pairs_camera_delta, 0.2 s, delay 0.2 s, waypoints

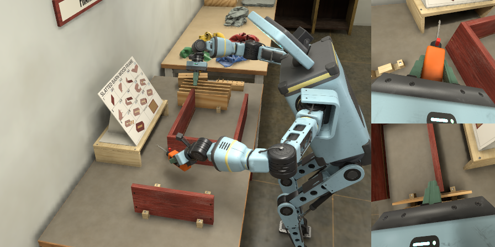R 53 -222 2044, -10 100 -1, -98 -9 20, 0. L -39 150 1583, -49 24 83, 74 -38 55, 42. Base. Camera 1117, -3 -84 -55

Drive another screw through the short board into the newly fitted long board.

R: position x=+0 y=+0 z=+0 rotation rx=-0.3 ry=+0.2 rz=+0.1 grip=+1 | L: position x=-1 y=-51 z=-33 rotation rx=+0.1 ry=-0.3 rz=+0.5 grip=-10 | base forward=+0 left=+0 turn_left=+0.0
